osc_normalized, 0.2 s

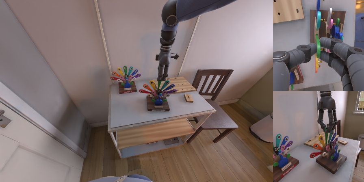R 691 -73 990, -5 -1 -100, -99 -12 5, 1, tips 0 -13 176, 15 10 177, -15 10 177. Base. Camera 139 9 1335, 74 12 -66, 15 -99 0

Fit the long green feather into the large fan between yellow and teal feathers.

[0.000, 0.000, -0.016, 0.000, 0.000, 0.000, 1.00, 0.000, 0.000, 0.000, 0.000, 0.000, 0.000, 0.000, 0.000, 0.000, 0.000, 0.000, 0.000]
